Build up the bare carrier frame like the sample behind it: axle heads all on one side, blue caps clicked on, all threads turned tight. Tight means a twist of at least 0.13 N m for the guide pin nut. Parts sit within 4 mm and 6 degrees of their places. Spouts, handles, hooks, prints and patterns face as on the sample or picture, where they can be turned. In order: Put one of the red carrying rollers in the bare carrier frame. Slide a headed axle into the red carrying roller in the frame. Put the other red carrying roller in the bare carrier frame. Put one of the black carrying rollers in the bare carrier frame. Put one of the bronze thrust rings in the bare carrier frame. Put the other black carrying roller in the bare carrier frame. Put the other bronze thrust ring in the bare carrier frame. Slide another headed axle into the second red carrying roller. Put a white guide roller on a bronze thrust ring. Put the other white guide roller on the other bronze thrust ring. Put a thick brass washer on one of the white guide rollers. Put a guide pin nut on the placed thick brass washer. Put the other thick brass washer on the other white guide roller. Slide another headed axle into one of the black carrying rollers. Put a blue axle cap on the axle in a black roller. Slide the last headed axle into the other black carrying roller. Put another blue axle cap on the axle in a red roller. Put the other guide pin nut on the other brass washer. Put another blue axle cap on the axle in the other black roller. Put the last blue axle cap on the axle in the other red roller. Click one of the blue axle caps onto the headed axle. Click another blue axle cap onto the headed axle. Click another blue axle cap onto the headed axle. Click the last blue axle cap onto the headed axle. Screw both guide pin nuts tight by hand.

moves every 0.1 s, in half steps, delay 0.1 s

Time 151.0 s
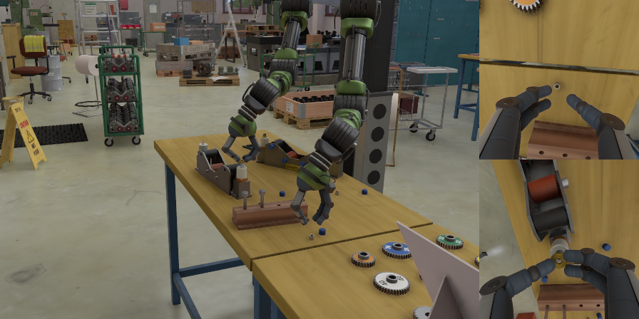C518 R502620616497600500595503530010t500486629i512514631m488513631e543560706 L548635538500600500406500466022t500520645i512481647m488481646e589581628

R502510504 L503550501499500498500
R502512504 L502540504
R502512504 L502522504
R502510504
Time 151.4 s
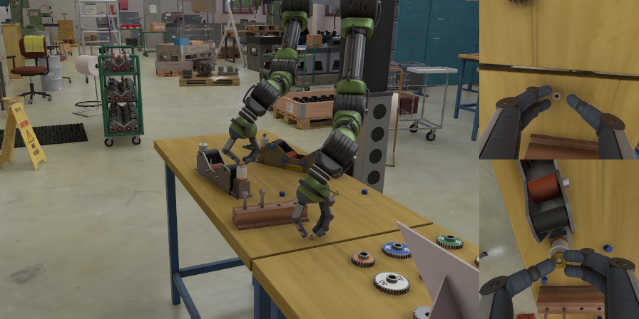C518 R502622616496600500595503531010t500486629i512514631m488513631e543560705 L548644538501600500406501466022t500520645i512481647m488481646e589580626

R502508504
R502508504
hold
hold
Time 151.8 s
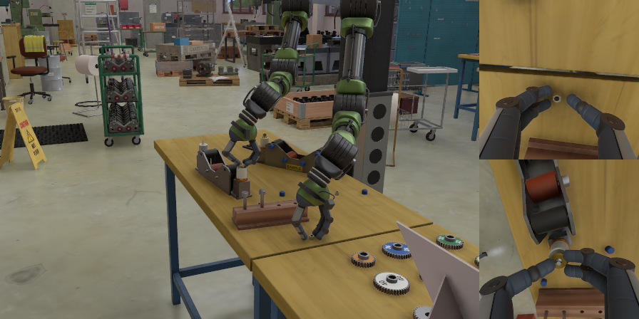C518 R502624616496600500595503531010t500486629i512514631m488513631e543560705 L548646538501600500406501466022t500520645i512481647m488481646e588580626

hold
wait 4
Rt500505497i500496498m500496498 L501498502t500495500i500506500m500505500
Rt500499500i500499500m500499500
Rt500498500i500502500m500502500 Lt500495500i500506500
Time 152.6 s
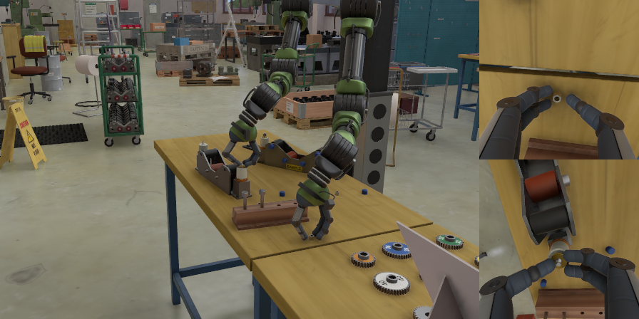C518 R502624616496600500595503531010t500486629i512514631m488513631e543560705 L548646538501600500406501466018t500518646i512483647m488483646e589580626

Rt500497500i500503500m500503500 Lt500495500i500506500m500505500
Rt500495500i500505500m500505500 Lt500495500i500506500m500505500
Rt500495500i500504500m500505500 Lt500495500i500506500m500505500
Ri500503500 Lt500495500i500506500m500505500
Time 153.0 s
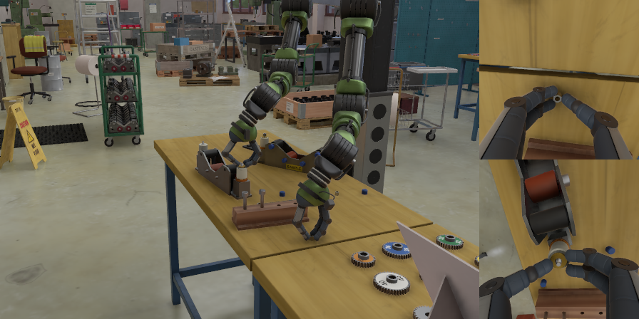C518 R502624616496600500595503531016t500483629i512516631m488516631e543560705 L548646538501600500406501466007t500513646i512489647m488488647e588580626

Lt500499500i500505500m500505500
Lt500497499i500503499m500502499
Lt500494497i500504497m500504498
Lt500490495i500506496m500505497
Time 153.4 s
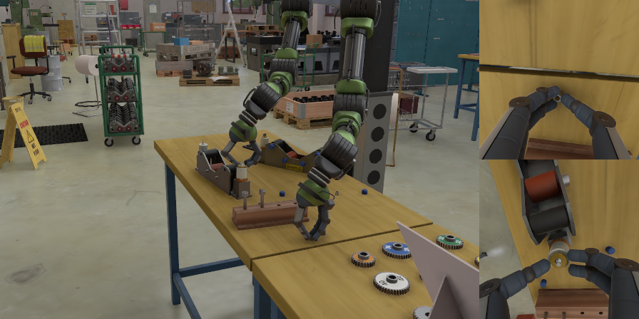C518 R502624616496600500595503531022t500480629i512519631m488519631e543560705 L548646538501600500406501466002t500511646i512493648m488491647e588580626

hold
Lm500507497
Lt500492497i500506498
R502490504
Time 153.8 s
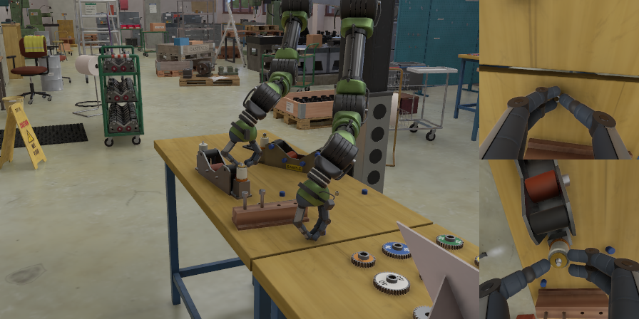C518 R502624616496600500595503531022t500480629i512519631m488519631e543560705 L548646538501600500406501466000t500509644i512493646m488490646e588580626

R502476504
R502464504
R502462504
R502468504
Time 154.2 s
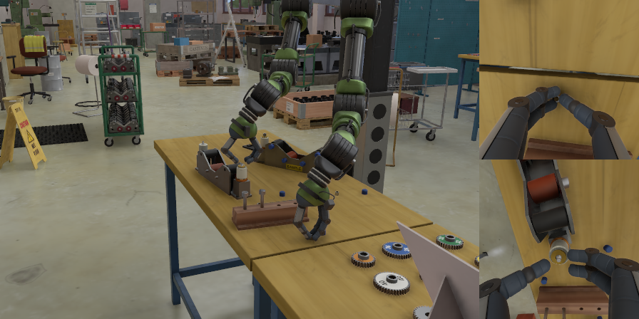C518 R502621616496600500595503531022t500480629i512519631m488519631e543560705 L548646538501600500406501466000t500508645i512493647m488490646e588580626

hold
L502492504
L502482504
R499496503 L502474504
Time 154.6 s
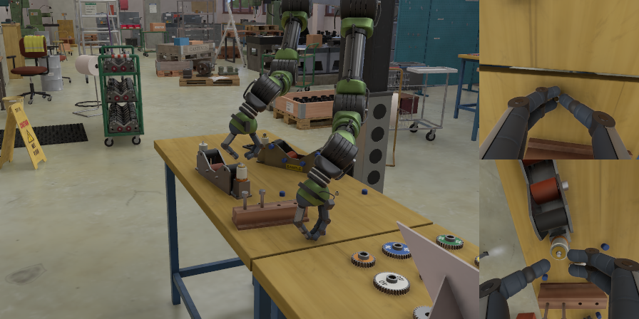C518 R502618616496600500595503531022t500480629i512519631m488519631e543560706 L548646538501600500406501466000t500508645i512493647m488490646e588580626

L501472502
L501476502
R502498504
hold
